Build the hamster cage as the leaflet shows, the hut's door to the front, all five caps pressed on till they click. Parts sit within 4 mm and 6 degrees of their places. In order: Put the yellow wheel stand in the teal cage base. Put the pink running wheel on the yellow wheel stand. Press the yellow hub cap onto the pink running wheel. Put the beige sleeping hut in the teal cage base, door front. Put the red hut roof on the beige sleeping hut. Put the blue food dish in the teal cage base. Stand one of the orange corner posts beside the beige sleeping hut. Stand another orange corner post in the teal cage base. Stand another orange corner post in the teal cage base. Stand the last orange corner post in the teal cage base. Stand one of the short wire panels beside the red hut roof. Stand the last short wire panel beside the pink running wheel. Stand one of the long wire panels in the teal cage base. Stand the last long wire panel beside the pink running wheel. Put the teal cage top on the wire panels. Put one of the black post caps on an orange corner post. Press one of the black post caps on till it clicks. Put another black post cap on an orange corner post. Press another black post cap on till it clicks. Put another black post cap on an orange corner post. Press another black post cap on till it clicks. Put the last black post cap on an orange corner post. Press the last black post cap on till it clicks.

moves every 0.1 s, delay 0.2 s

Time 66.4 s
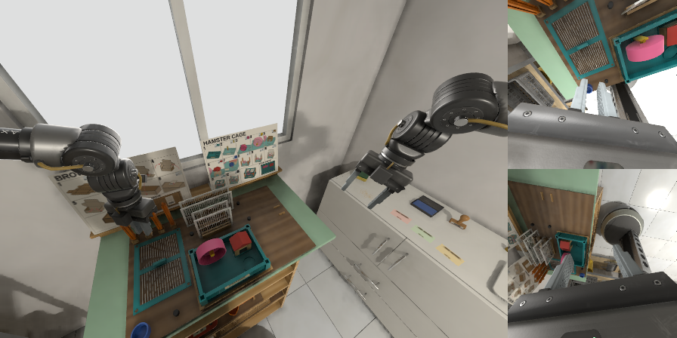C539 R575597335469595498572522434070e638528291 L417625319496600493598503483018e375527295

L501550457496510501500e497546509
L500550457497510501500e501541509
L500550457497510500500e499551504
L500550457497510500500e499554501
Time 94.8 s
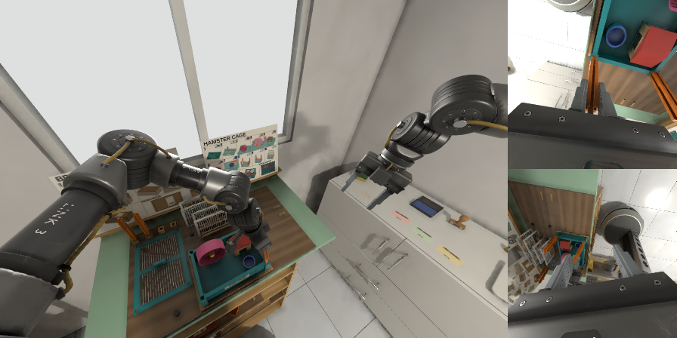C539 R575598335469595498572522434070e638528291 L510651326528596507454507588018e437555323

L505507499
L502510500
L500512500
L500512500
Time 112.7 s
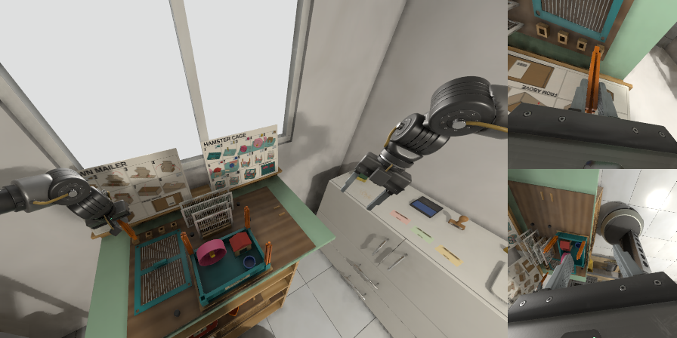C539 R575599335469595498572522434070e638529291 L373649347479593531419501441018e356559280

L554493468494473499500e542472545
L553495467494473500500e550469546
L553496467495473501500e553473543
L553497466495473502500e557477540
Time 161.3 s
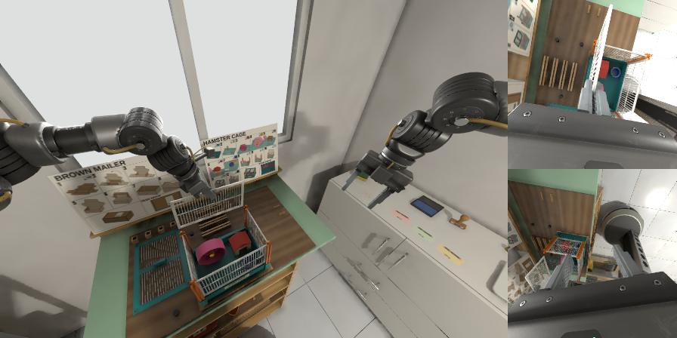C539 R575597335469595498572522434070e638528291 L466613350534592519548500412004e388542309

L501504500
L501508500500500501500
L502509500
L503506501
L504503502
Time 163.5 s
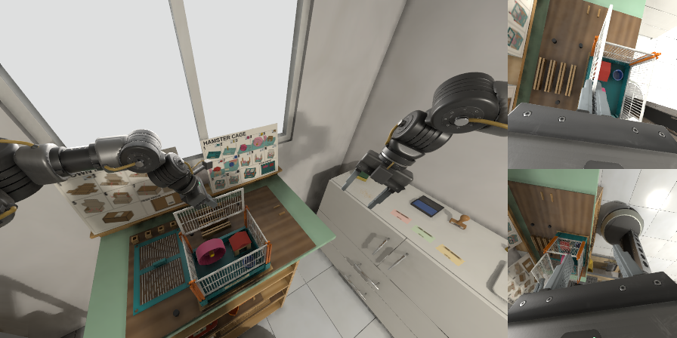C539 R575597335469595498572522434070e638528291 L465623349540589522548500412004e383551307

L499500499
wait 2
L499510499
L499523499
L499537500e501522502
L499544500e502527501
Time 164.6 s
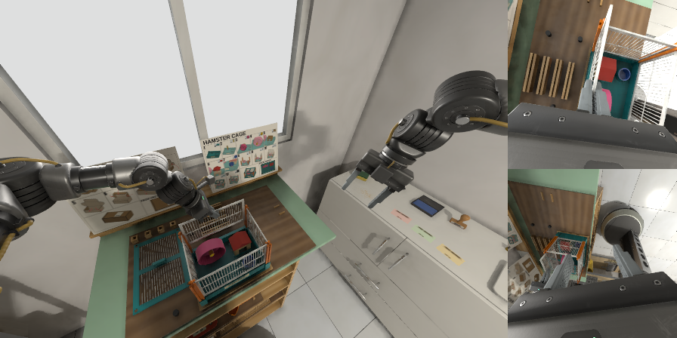C539 R575597335469595498572522434070e638528290 L465641349540589522547500412004e384562307

L498521498e503513500
L498515499e502508500
L498508499e501504500
Le501499501
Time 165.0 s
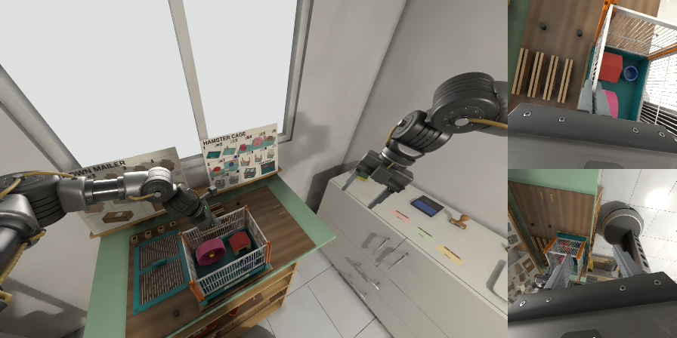C539 R575597335469595498572522434070e638528291 L465652349540589522547500412004e385570307

hold
hold
hold
L498501499500500500516
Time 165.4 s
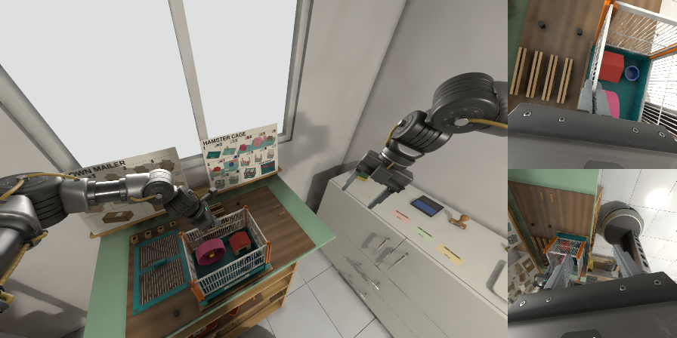C539 R574597335469595498572522434070e638528291 L465653349540589522547500412004e385571308

hold
hold
hold
hold
hold
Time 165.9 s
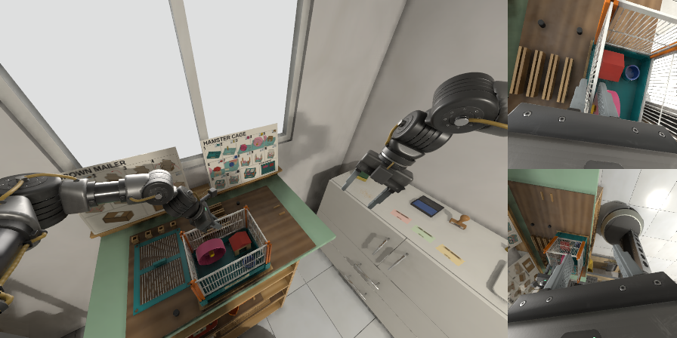C539 R575597335469595498572522434070e638528291 L465654349540589522547500412020e385571307

hold
hold
L500500500
hold
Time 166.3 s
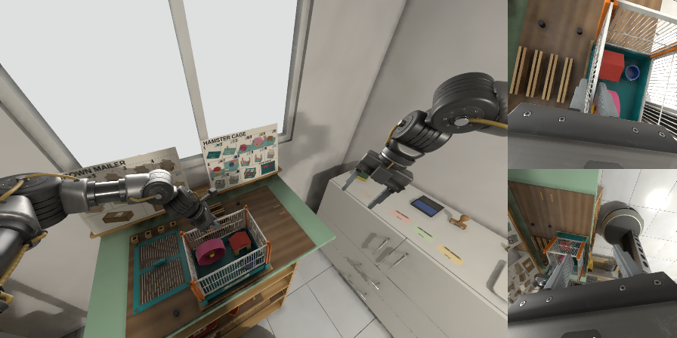C539 R575597335469595498572522434070e638528291 L465654349540589522547500412020e385571307

hold
L500492500
L500482500
L500468500
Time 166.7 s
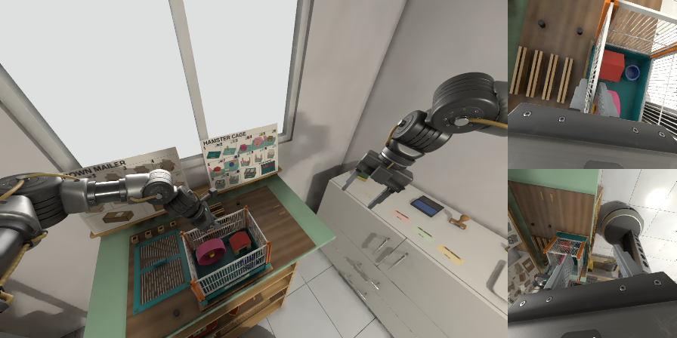C539 R575597335469595498572522434070e638528291 L465654349540589522547500412020e385571308

L498462499500500500512
L492465497499500501500
L482477492498500503500
L465486487497500505500e481481488
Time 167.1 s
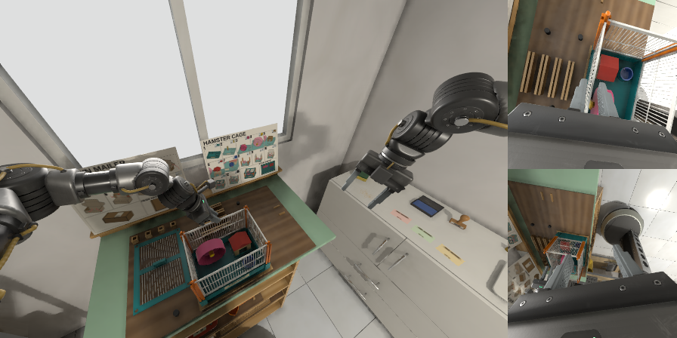C539 R575597335469595498572522434070e638528291 L465642349540589522548500412020e384565307

L450492483496500507500e473481481
L441495479496500508500e468484475
L438498477495500508500e470486473
L437503477495500509500
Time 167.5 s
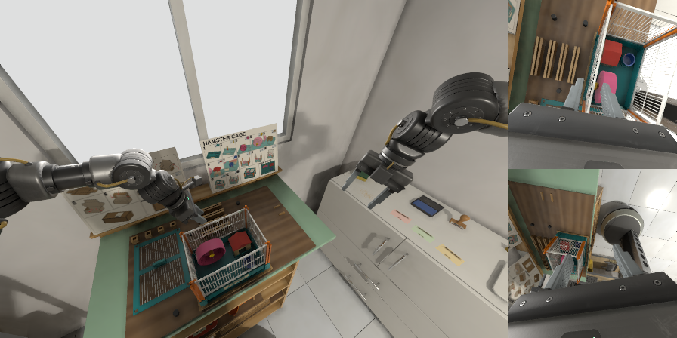C539 R574597335469595498572522434070e638528291 L450636344534592519548500412032e377558303

L439511478495501510500
L447526481495501510500
L455540484494500510500
L464552487494500509500
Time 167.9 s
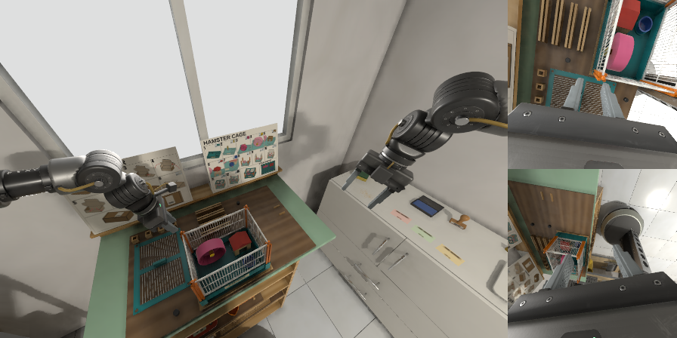C539 R575597335469595498572522434070e638528291 L427638335523596513547501412032e366554293

L470558489495500509500
L474560490496500509500e507526506
L476558491496500509500
L478552491497500508500
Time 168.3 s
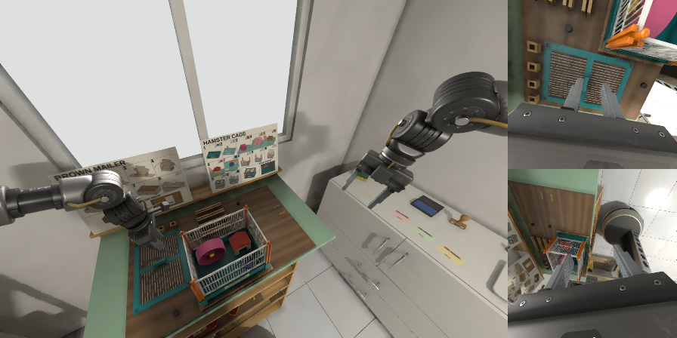C539 R575597335469595498572522434070e638528291 L414658330512599505547499412032e364562290

L482543493497500506500
L487530495498500504500
L491519497499500503500
L496509498500500502500
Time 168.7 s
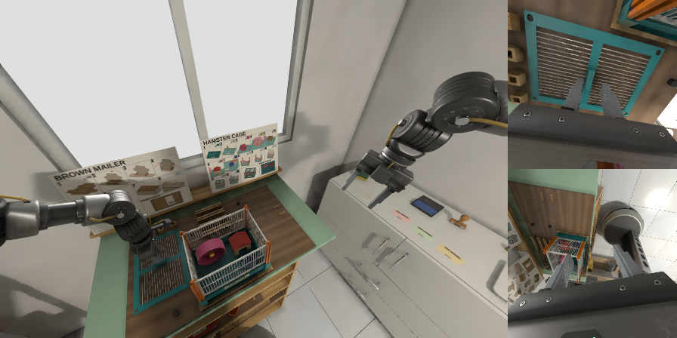C539 R575597335469595498572522434070e638528291 L406677327502600500547499412032e367571292

hold
hold
hold
hold
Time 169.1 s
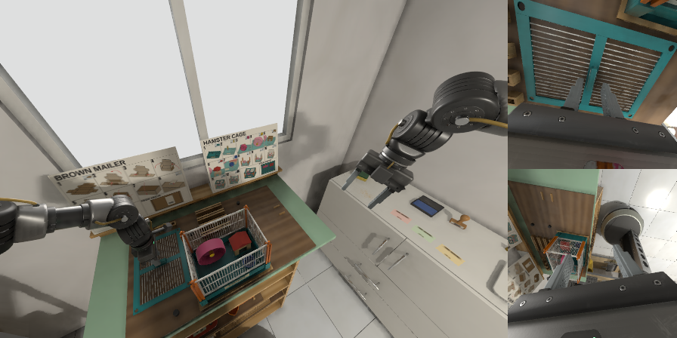C539 R575597335469595498572522434070e638528291 L404681326500600500547500412032e368574293

L499506500
L499512500
L499518499
L499520499
L499517500
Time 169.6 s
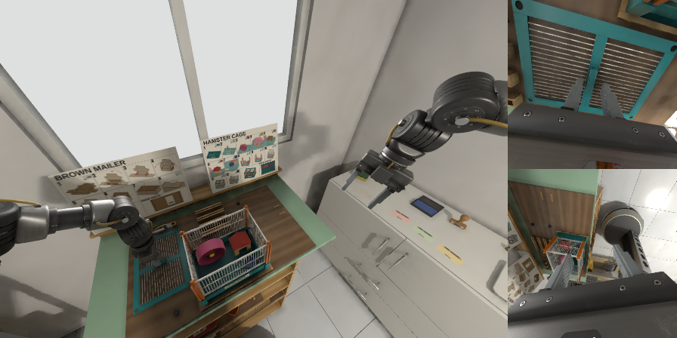C539 R575597335469595498572522434070e638528291 L404683326500600500547500412032e369576293

L500512500
L500506501
hold
hold
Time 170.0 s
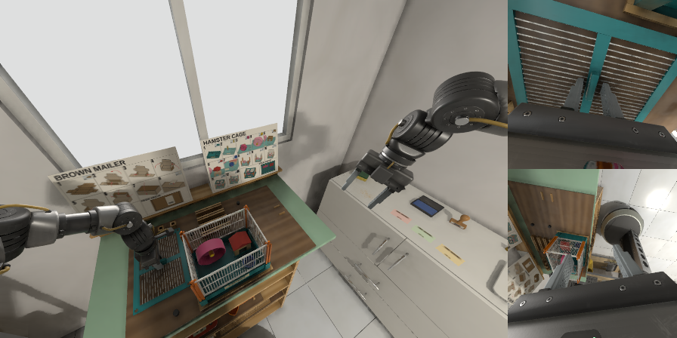C539 R575597335469595498572522434070e638528291 L404689326500600500547500412032e371580293

L500499499500500500468
hold
hold
L500500500
hold
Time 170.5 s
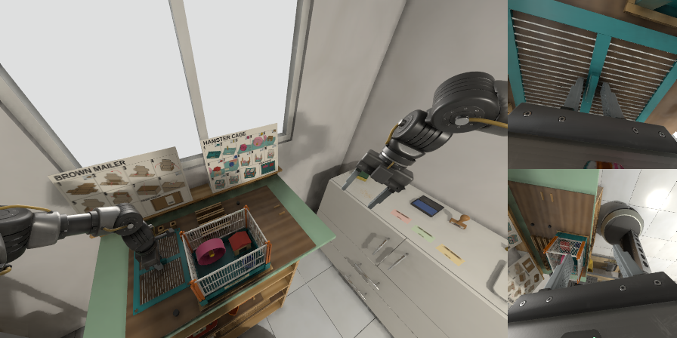C539 R575597335469595498572522434070e638528291 L404690326500600500547500412031e371580293

hold
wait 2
L500490500e498490501
L500478500500502500500
L500459501500507500500
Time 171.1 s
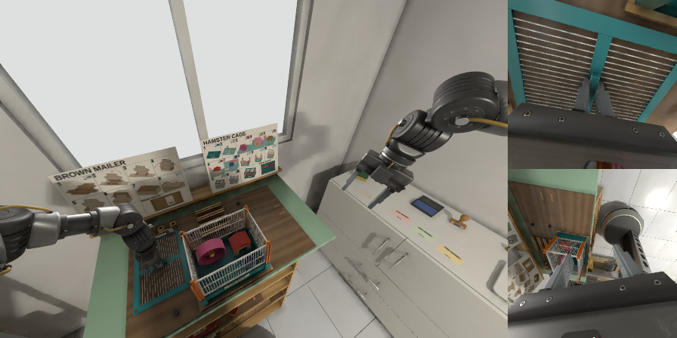C539 R575597335469595498572522434070e638528291 L404690326500600500547500412011e371580293

L500445500500514500500
L501435500500518500500
L500432500500521500500e488456493
L500433500499522500500e491457495
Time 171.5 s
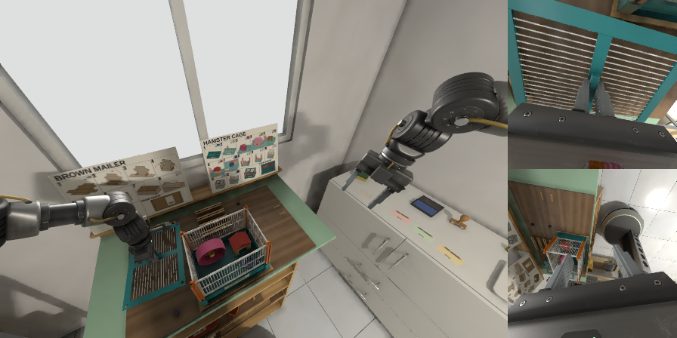C539 R575597335469595498572522434070e638528291 L404674326500600500536500407011e367572292

L501433500499523500500e494457494
L503435500499523500500e496458494
L508435501500524500500e504452498
L519440502500526500500e512451504
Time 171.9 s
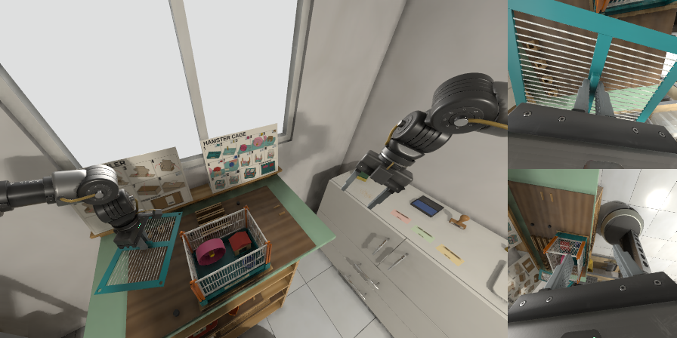C539 R575597335469595498572522434070e638528291 L404649326500600500508500400011e364556290

L532447504500528500500e523450512
L545461506500528500500e532461521
L555474508500527500500
L562488508500526500500
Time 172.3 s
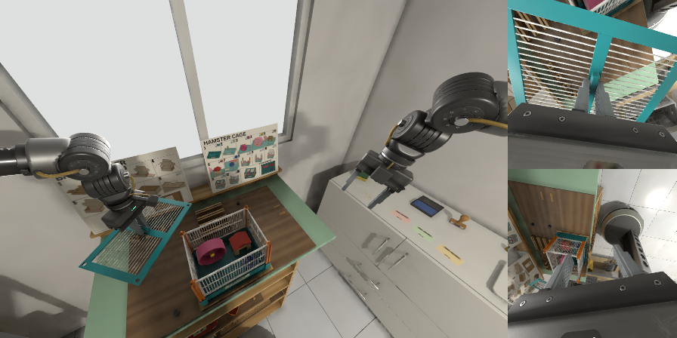C539 R575597335469595498572522434070e638528291 L412627328500600500473500404011e367538291

L564497509500524500500
L565505508500523500500e554498535
L565510508500523500500e557502533
L564516507500523500500e556507530
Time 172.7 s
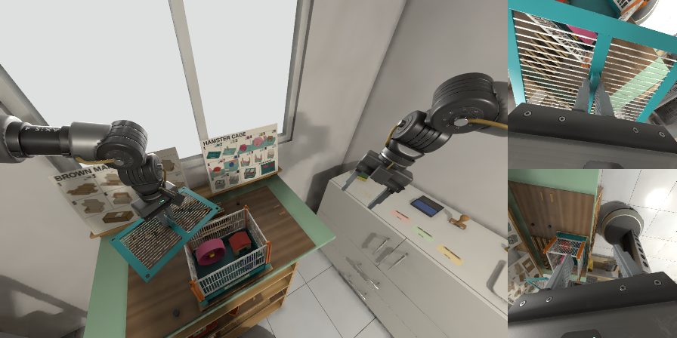C539 R575597335469595498572522434070e638528291 L435623331500600500443500418011e383531303

L560521507500522500500e554512526
L553523507500520499500
L544523506500517499500
L531518504501512499500
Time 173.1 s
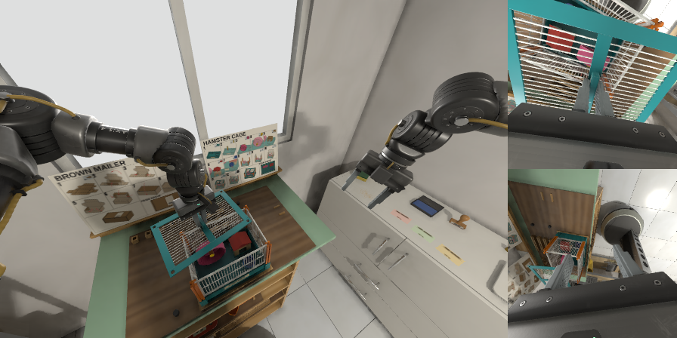C539 R574597335469595498572522434070e638528291 L459630334499600500421499439011e405533315

L519512502501508500500
L508505500
hold
hold
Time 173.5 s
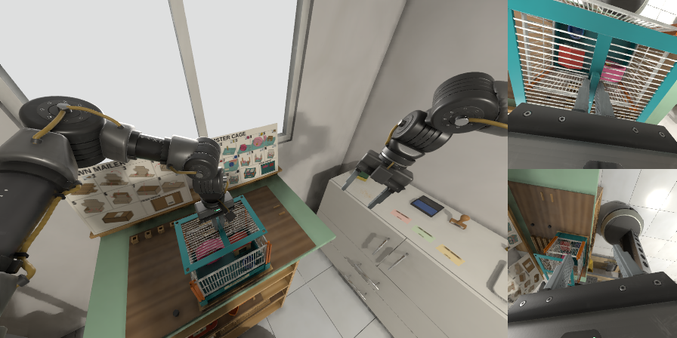C539 R575597335469595498572522434070e638528291 L471636335500600500412500452011e418538320

hold
L500500500
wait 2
L498499501500501500500
hold
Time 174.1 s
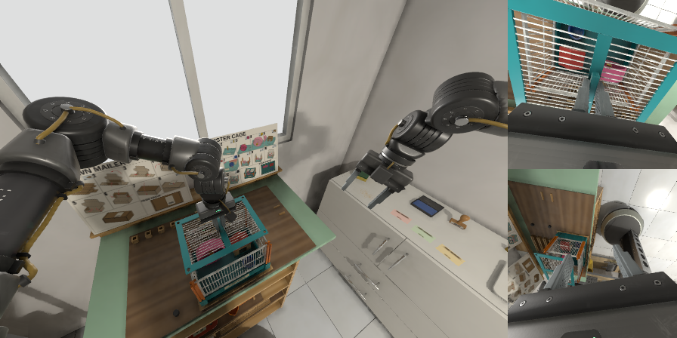C539 R575597335469595498572522434070e638528291 L471636335500600500412500452011e419539320

L501501496
L506504488
L508506484
L508505486
